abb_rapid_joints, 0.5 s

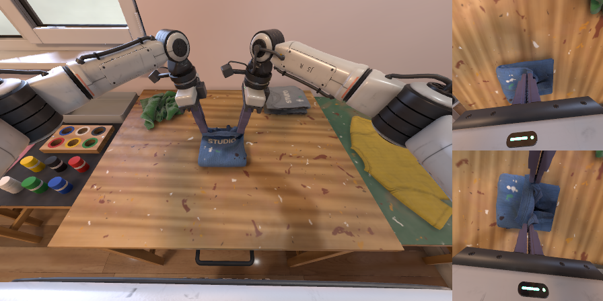R joints 85 14 -80 62 -92 89 -42, 569 -44 912, -1 16 -99, 100 0 -1, 4. L joints 86 20 -82 67 91 -88 -44, 568 86 912, -1 -17 -98, 100 1 -1, 3. Torso joints 340. Base. Camera 146 1 1304, 63 1 -77, 1 -100 0
T_ROB_R: MoveAbsJ [84.8,13.6,-79.7,62.2,-92.1,88.8,-42.1], vmax, fine, tool0;
T_ROB_R: g_MoveTo 4.5;
T_ROB_L: MoveAbsJ [85.8,20.5,-82.0,66.7,91.0,-87.5,-43.8], vmax, fine, tool0;
T_ROB_L: g_MoveTo 3.4;
Set_torso [340.3];
Set_base [0.0,0.0,0.0];

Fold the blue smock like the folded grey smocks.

T_ROB_R: MoveAbsJ [83.1,9.7,-80.7,52.8,-93.3,86.0,-47.8], vmax, fine, tool0;
T_ROB_R: g_MoveTo 6.4;
T_ROB_L: MoveAbsJ [83.8,16.5,-82.4,57.5,89.4,-85.2,-49.4], vmax, fine, tool0;
T_ROB_L: g_MoveTo 0.7;
Set_base [0.1,0.0,0.0];
